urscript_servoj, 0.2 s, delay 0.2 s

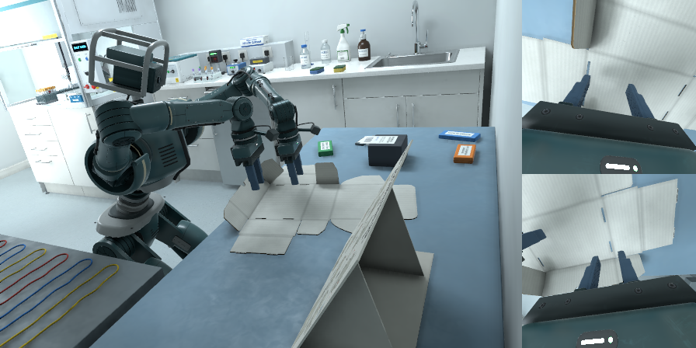R joints 134 38 -124 104 -63 77 -124, 454 -182 115, 9 -1 -100, -4 -100 0, 33. L joints 115 4 -117 72 117 -74 58, 526 -8 55, 10 0 -100, -2 -100 0, 65. Torso joints 244. Base. Camera 792 -1138 546, -30 88 -37, 95 26 -15
servoj([2.3334, 0.6657, -2.1633, 1.8179, -1.1019, 1.3372, -2.1672]) # right
rq_move(179) # right
servoj([2.0037, 0.0708, -2.0341, 1.2560, 2.0430, -1.2865, 1.0125]) # left
rq_move(104) # left
set_torso([0.244])
set_base([0.000, 0.000, 0.0000])

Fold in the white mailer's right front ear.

servoj([2.4599, 0.9380, -2.1731, 2.1455, -1.1270, 1.4268, -2.0781]) # right
rq_move(255) # right
servoj([1.9567, -0.0052, -2.0662, 1.2618, 1.9783, -1.1919, 1.1018]) # left
rq_move(33) # left
